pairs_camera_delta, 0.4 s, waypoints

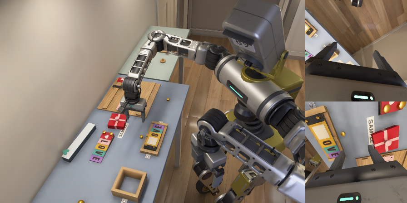R -83 81 1190, 5 73 69, -96 -16 24, 70. L 163 207 767, 5 73 69, 40 62 -68, 110. Base. Camera 952, -5 -73 -68

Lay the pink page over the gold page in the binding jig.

R: position x=-71 y=-68 z=+121 rotation rx=+0.0 ry=+0.2 rz=+0.3 | L: position x=+0 y=+0 z=+0 | base forward=+0 left=+0 turn_left=+0.0
